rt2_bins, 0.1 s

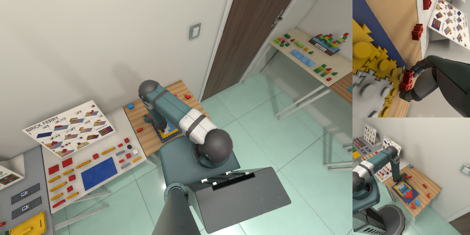R 500 234 20, 71 -21 -67, 22 97 -8, 55, tips 15 12 124, 21 81 125, 4 81 125. Base. Camera -2 157 994, 40 -11 -91, -27 -96 0

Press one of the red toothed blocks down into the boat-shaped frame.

0 128 128 133 128 128 128 109 128 128 128 128 128 128 128 128 128 128 128 128
